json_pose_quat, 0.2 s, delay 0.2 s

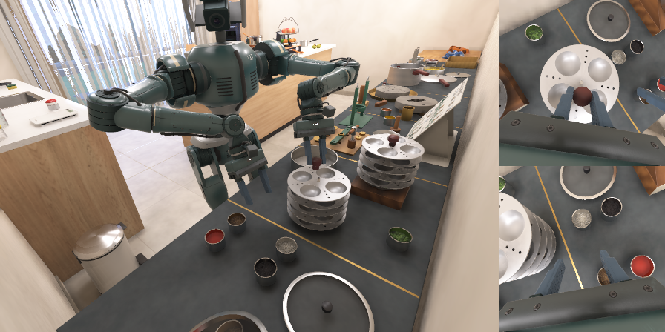R 468 -181 908, 47 4 -88, 8 -100 0, 64. L 510 8 966, 40 -24 -88, -50 -87 0, 30. Base. Camera 925 -500 1350, -72 46 -52, 58 81 -7
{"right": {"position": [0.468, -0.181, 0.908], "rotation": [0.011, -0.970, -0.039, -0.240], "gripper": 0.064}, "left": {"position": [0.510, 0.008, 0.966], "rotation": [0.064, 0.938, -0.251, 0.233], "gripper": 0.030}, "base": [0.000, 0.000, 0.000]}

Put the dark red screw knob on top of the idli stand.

{"right": {"position": [0.468, -0.180, 0.908]}, "left": {"position": [0.516, 0.006, 0.964], "rotation": [0.064, 0.937, -0.250, 0.233], "gripper": 0.000}}
